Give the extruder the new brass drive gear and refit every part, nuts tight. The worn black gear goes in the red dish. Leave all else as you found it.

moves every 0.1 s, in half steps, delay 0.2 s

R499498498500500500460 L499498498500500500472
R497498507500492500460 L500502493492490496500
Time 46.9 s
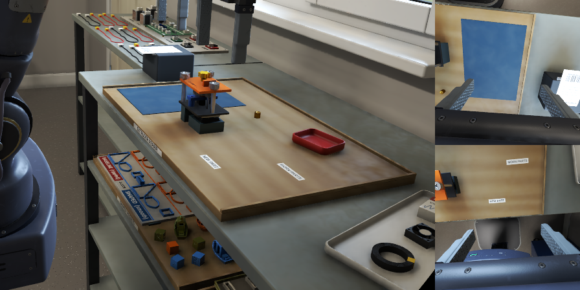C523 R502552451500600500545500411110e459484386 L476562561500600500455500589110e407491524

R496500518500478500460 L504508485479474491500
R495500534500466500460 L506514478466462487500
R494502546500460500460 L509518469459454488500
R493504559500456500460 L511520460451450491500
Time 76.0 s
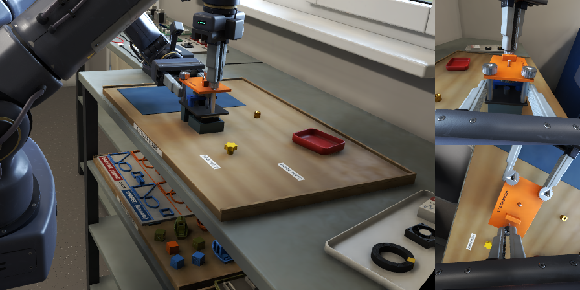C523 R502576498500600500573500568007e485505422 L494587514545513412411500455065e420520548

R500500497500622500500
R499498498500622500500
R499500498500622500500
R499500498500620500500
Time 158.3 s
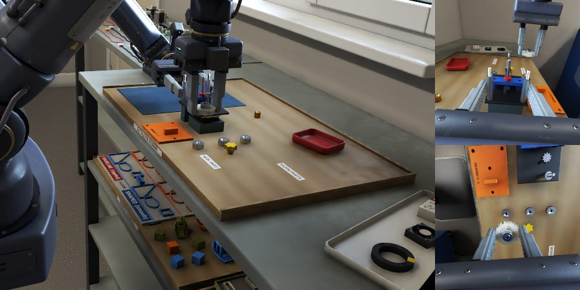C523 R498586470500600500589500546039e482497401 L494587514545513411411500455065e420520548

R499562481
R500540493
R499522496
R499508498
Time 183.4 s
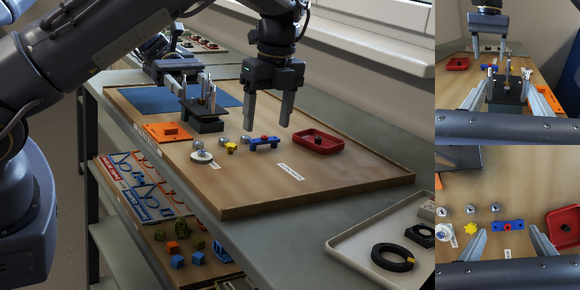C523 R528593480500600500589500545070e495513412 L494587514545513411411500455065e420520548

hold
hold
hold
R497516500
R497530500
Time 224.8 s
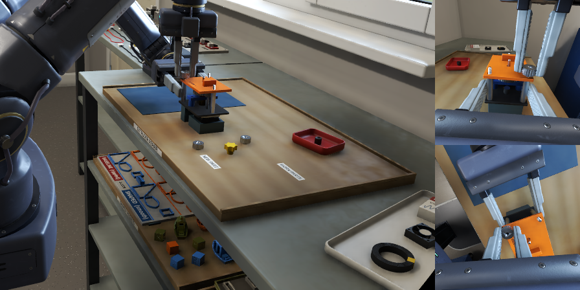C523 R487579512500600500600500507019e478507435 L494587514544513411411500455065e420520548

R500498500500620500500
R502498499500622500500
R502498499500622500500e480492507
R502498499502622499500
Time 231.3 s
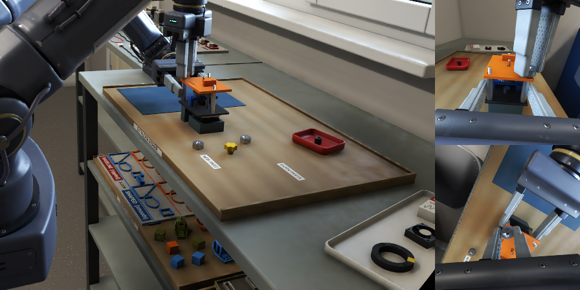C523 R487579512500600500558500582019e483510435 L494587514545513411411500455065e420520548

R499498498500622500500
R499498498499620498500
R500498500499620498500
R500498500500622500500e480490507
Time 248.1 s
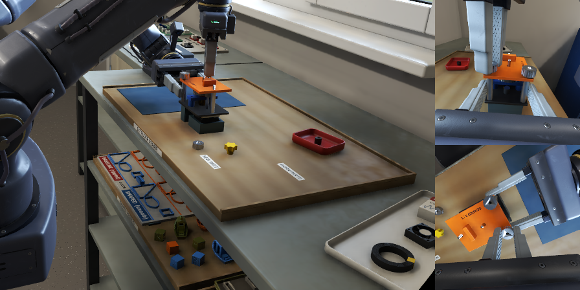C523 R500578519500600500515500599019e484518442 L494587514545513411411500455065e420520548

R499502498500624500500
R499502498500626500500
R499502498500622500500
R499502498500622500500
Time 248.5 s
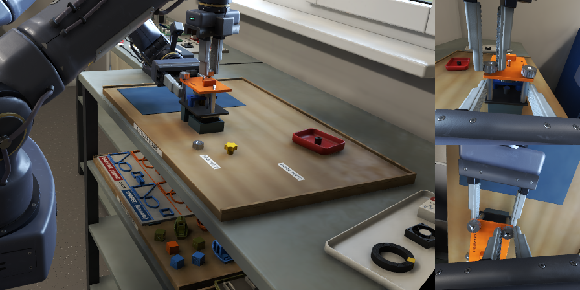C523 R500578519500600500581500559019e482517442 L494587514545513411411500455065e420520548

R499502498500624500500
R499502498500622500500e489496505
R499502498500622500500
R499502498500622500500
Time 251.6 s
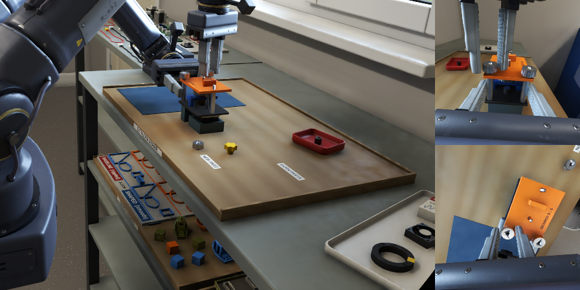C523 R500579519500600500446500416026e471510446 L494587514544513411411500455065e420520548

R500500497500380500500
R500500497500380500500
R498498497500380500500e523514494
R498498497500380500500
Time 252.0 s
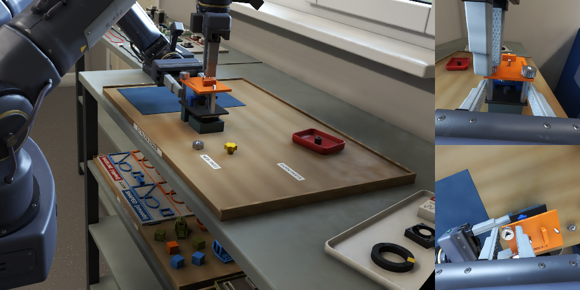C523 R500579519500600500543500410026e476512444 L494587514544513411411500455065e420520548

R499498498500380500500
R499498498500380500500
R499498498500378500500
R500500497500380500500
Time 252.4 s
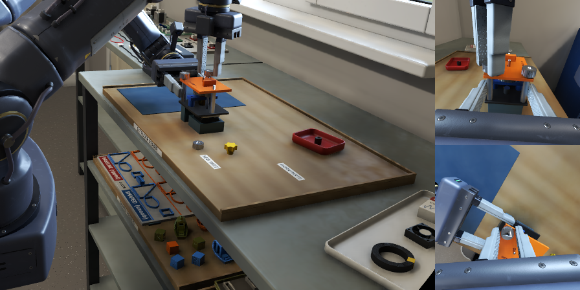C523 R500578519500600500594500466026e479514443 L494587514544513411411500455065e420520548

R500500497500376500500
R498498497500380500500
R498498497500382500500e516518495
R500498497500378500500
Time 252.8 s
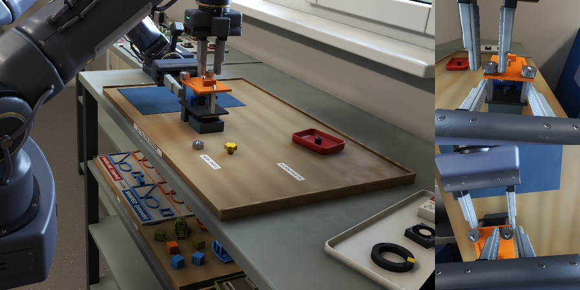C523 R500579519500600500585500552026e481516443 L494587514544513411411500455065e420520548

R500500497500378500500
R499500498500378500500
R498500497500378500500
R499498498501378502500
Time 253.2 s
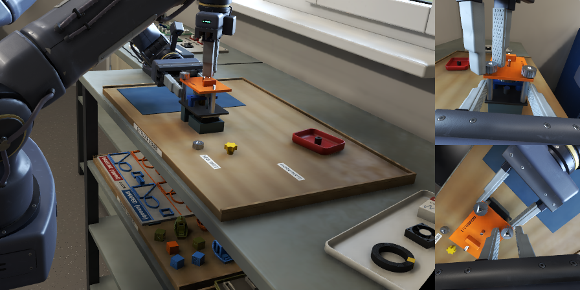C523 R500579519500600500502500600026e485520442 L494587514545513411411500455065e420520548

R499498498501378502500
R500498497500388500474e512516499
R499498496500428500500
R499500498500472500500
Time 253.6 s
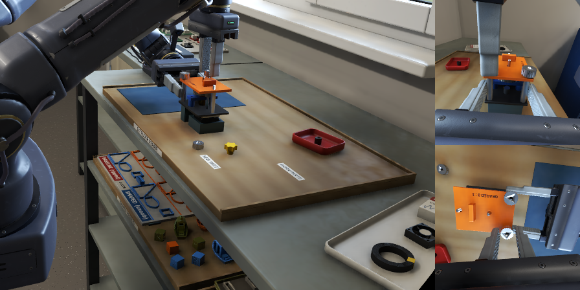C523 R500578519500600500424500565026e487522441 L494587514545513411411500455065e420520548

hold
hold
hold
R499500498502550499500
R499500498502600499500
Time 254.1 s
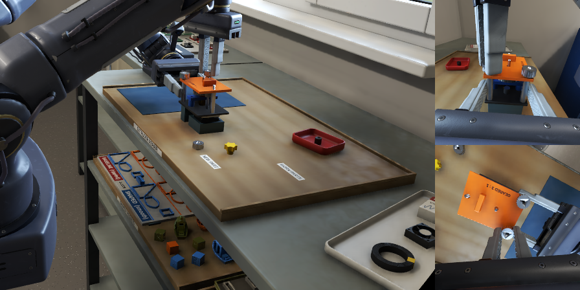C523 R500578519500600500417500555019e487523442 L494587514545513411411500455065e420520548

R499500498500620500500
R499500498500622500500e492494503
R499500498500622500500
R499500498500620500500
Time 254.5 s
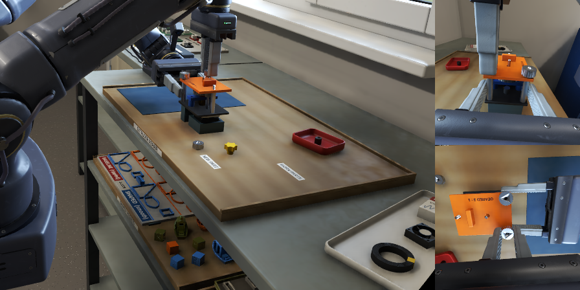C523 R500578519500600500461500592019e486521441 L494587514545513411411500455065e420520548

R499500498500622500500
R499500498500624500500
R499500498500624500500
R499500498500622500500e489494505
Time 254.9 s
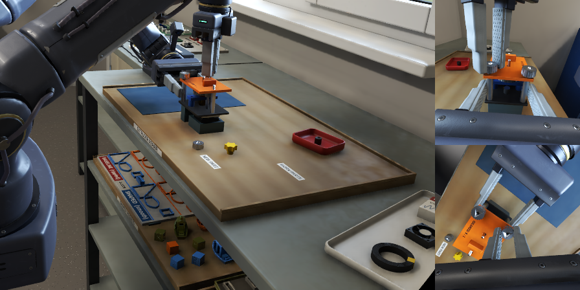C523 R500579519500600500547500588019e484518442 L494587514545513411411500455065e420520548

R499500498500620500500
R499500498500620500500
R500500500500622500500
R500500500500620500500
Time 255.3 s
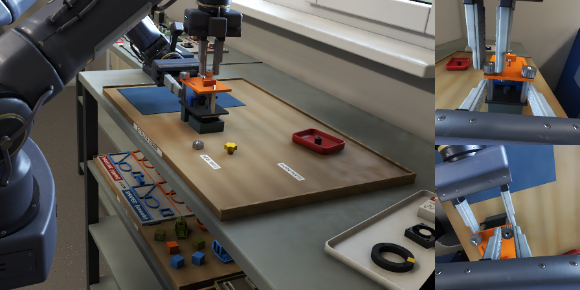C523 R500579519500600500600500506019e480515442 L494587514545513411411500455065e420520548

R500500500500622500500
R500500500500620500500e490496507
R500500500500622500500
R502500499502624499500
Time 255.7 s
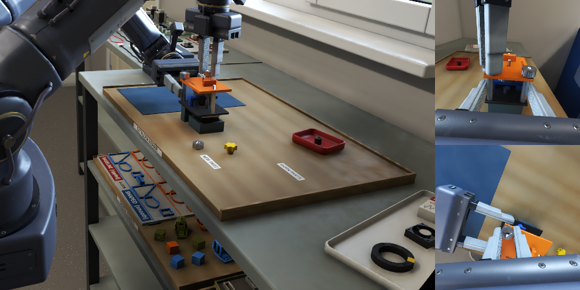C523 R500579519500600500576500435019e477513444 L494587514545513411411500455065e420520548

R502500499502622499500
R502500499500622500500
R502500499500620500500
R500500497499622498500
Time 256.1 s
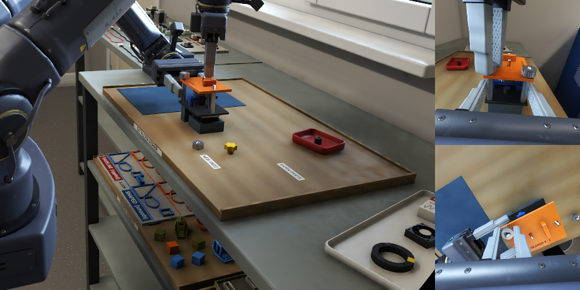C523 R500579519500600500495500400019e474511445 L494587514545513411411500455065e420520548

R500500497499622498500
R500500497499620498500e487498507
R500498497500620500500
R500498497500614500510
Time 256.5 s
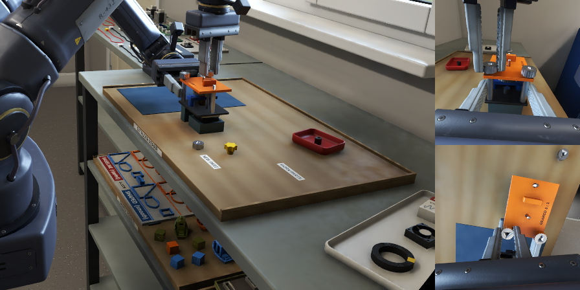C523 R500579519500600500419500442019e470510447 L494587514544513411411500455065e420520548

R500498497500572500507
R500498497500526500500
hold
hold
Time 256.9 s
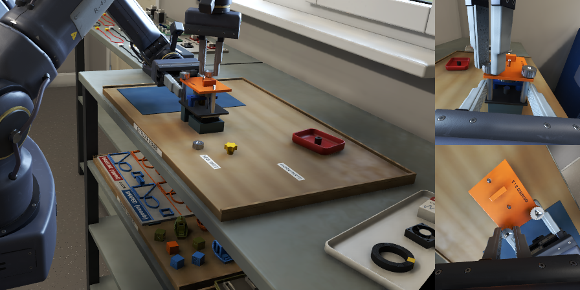C523 R500579519499600500401499512019e467509448 L494587514544513411411500455065e420520548

hold
hold
hold
R499500498500450500500
R499500498500400500500
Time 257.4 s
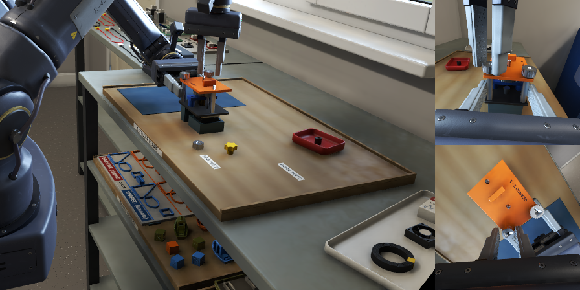C523 R500579519500600500401500514026e467509448 L494587514544513411411500455065e420520548

R498498497502380499500
R498498497502378499500
R500498497500378500500
R500500497500380500500
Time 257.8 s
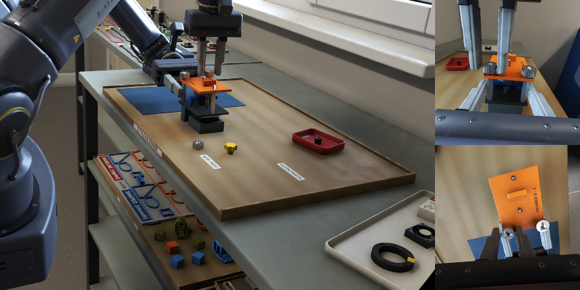C523 R500579519500600500409500458026e469509447 L494587514544513411411500455065e420520548

R499498498500380500500
R499498498500380500500e523514494
R499498498500378500500
R499498496500380500500
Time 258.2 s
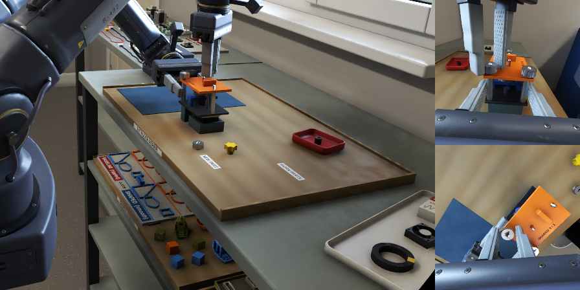C523 R500579519500600500488500401026e474511445 L494587514544513411411500455065e420520548

R499498496500380500500
R500500497500382500500
R499500498500380500500
R499498498500378500500
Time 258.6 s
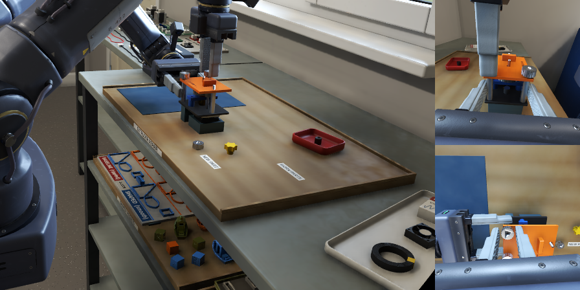C523 R500579519500600500562500422026e477513444 L494587514544513411411500455065e420520548

R498498497500378500500e519518496
R498498497500380500500
R500500497500378500500
R499498498500378500500
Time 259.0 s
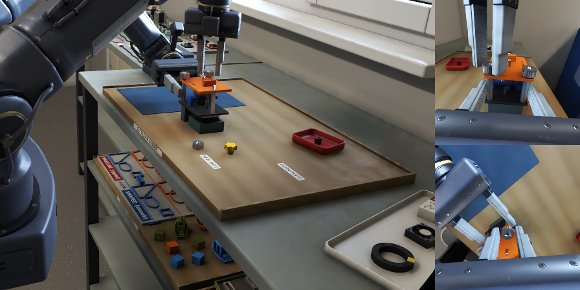C523 R500579519500600500600500498026e480515443 L494587514544513411411500455065e420520548

R500498497500376500500
R499498498500380500500
R499500498500378500500
R499500496500380500500
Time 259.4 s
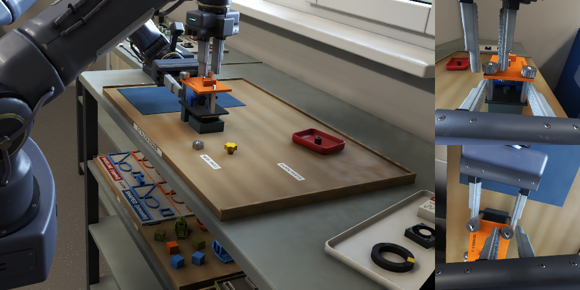C523 R500579519500600500554500584026e483518442 L494587514544513411411500455065e420520548

R499500496500378500500e518518497
R499498498501380502500
R499498498501378502500
R499498498500388500474
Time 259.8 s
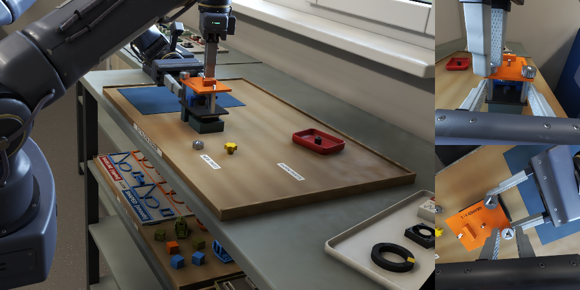C523 R500579519500600500479501598026e486520442 L494587514544513411411500455065e420520548

R499500498500428500500
R500498497502474499500
R499498496502496499500
hold
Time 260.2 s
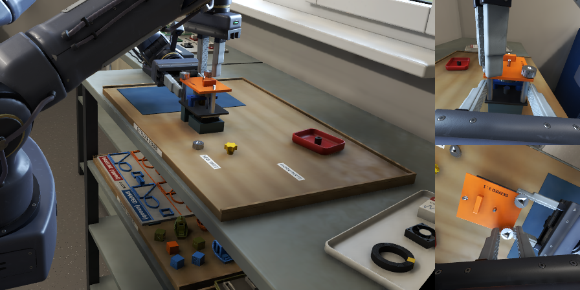C523 R500579519500600500418500557026e487523442 L494587514544513411411500455065e420520548

hold
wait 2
R499498498500550500500
R499498498500600500500
R499498498500618500500e492496503
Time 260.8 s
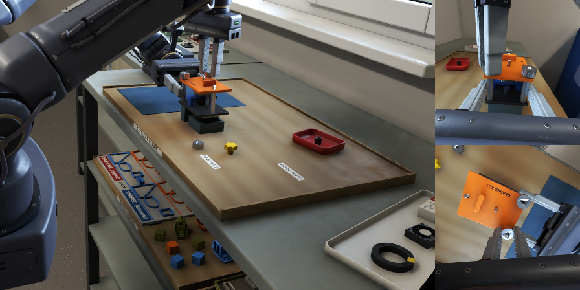C523 R500579519500600500417500556019e487522441 L494587514544513411411500455065e420520548

R499498498500622500500
R499498498500620500500
R499498498500622500500
R499498498500622500500
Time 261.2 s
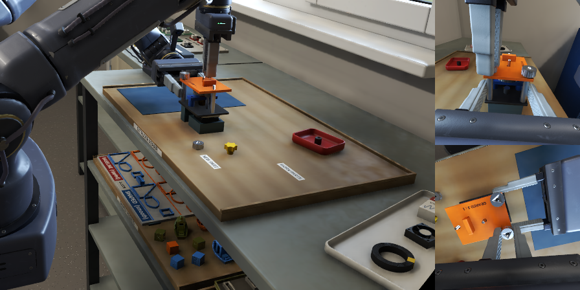C523 R500579519500600500482500598019e486521441 L494587514544513411411500455065e420520548

R499498498500622500500
R499498498500622500500e491494504
R499498498500622500500
R499498498500622500500
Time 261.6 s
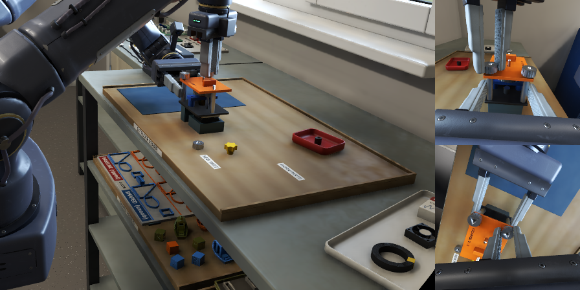C523 R500579519500600500566500575019e483517442 L494587514544513411411500455065e420520548

R500498500500622500500
R500498500500622500500
R500498500500620500500
R500498500500620500500
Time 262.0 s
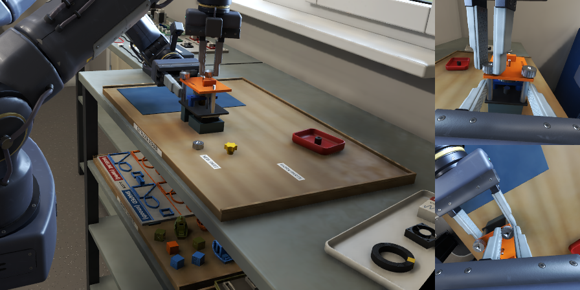C523 R500579519500600500600500495019e480515443 L494587514544513411411500455065e420520548

R500498500502620499500e489494505
R502498499502620499500
R502498499502622499500
R502498499500620500500
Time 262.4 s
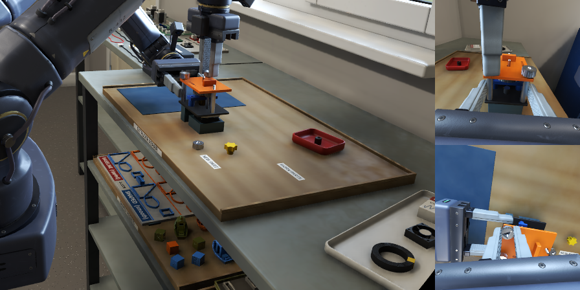C523 R500579519500600500549500413019e476513444 L494587514545513412411500455065e420520548

R502498499500620500500
R500498497499622498500
R500498497499622498500
R500498497499620498500
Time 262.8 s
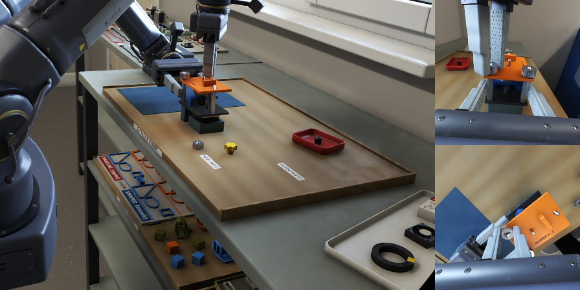C523 R500579519499600500473500404019e473511445 L494587514545513411411500455065e420520548

R500498497499622498500e487498509
R500498497500620500500
R500498497500614500510
R500498497500574500507
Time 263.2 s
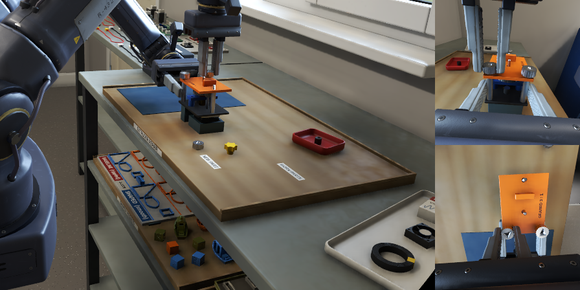C523 R500579519500600500408500461019e469510447 L494587514545513411411500455065e420520548

hold
R500498497500504500500
hold
hold
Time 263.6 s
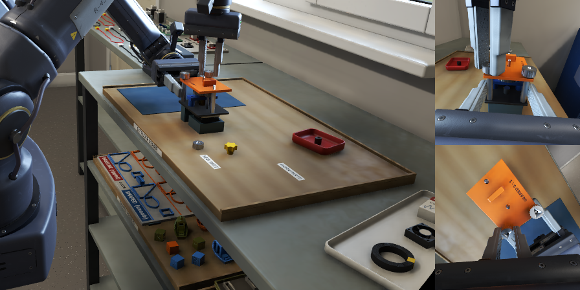C523 R500579519500600500401500514026e467509448 L494587514544513411411500455065e420520548

R498498497
hold
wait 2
R499500498500450500500
R500500497500400500500
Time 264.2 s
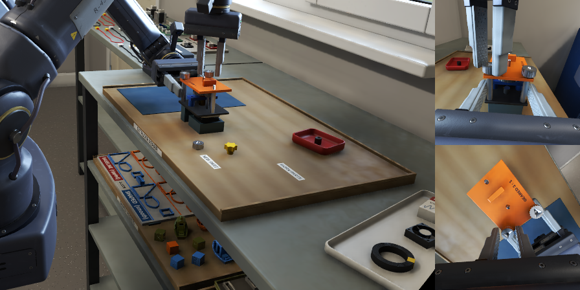C523 R500579519500600500401500514026e467509448 L494587514544513411411500455065e420520548

R500498497500378500500
R498498497502378499500
R498498497500380500500
R500498497500380500500
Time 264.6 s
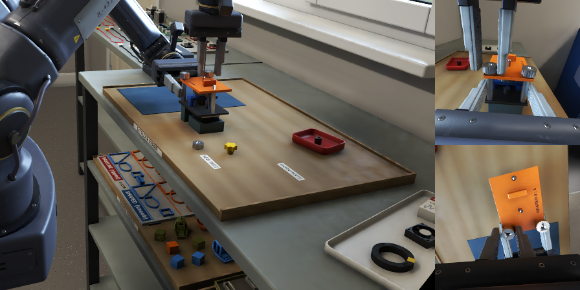C523 R500579519500600500415500447026e470510446 L494587514544513411411500455065e420520548

R500500497500376500500e524514492
R500498497500380500500
R499498498500378500500
R499498498500380500500
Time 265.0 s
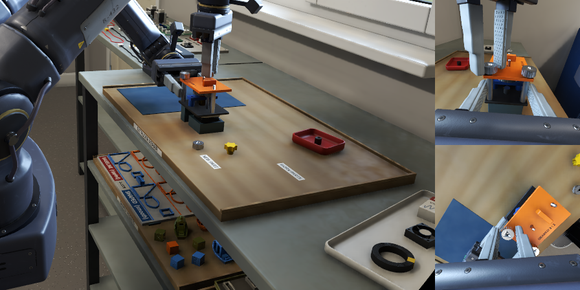C523 R500579519500600500476500403026e473511445 L494587514545513411411500455065e420520548

R498500497500378500500
R498498497500378500500
R498498497500380500500
R500498497500378500500e522518496
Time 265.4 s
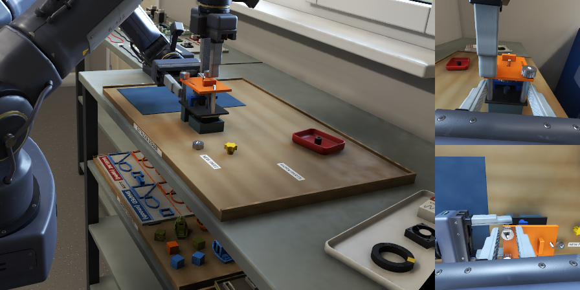C523 R500579519500600500562500421026e477513444 L494587514545513411411500455065e420520548

R500500497500378500500
R500500497500380500500
R499498498500380500500
R499498498500380500500
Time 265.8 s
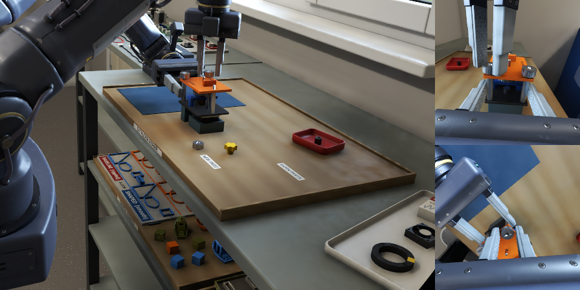C523 R500579519500600500600500499026e481516442 L494587514545513411411500455065e420520548

R498498497500378500500
R498498497500376500500
R500500497500378500500
R500500497500378500500e516520498
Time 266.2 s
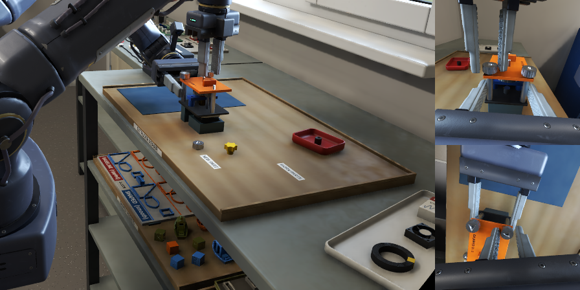C523 R500579519500600500555500584026e484518442 L494587514545513411411500455065e420520548

R499498498500378500500
R499498498500376500500
R499498498500378500500
R499500496500386500474
